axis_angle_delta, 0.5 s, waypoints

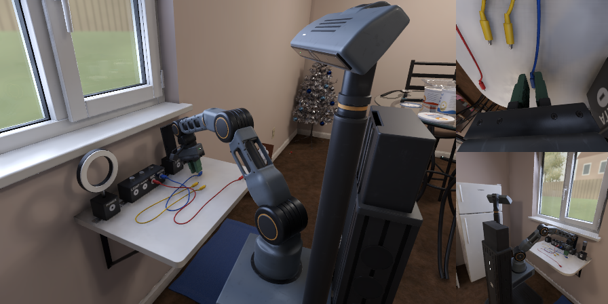R 475 -266 35, -31 3 -95, 95 1 -31, 14. Base. Camera -34 656 578, 34 -85 -40, -93 -37 1

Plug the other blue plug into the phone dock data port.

position: 0.2 0.0 -1.5; rotation: 0.31 0.95 0.01 2.0; gripper: 1.3
base: 0.0 0.0 0.0
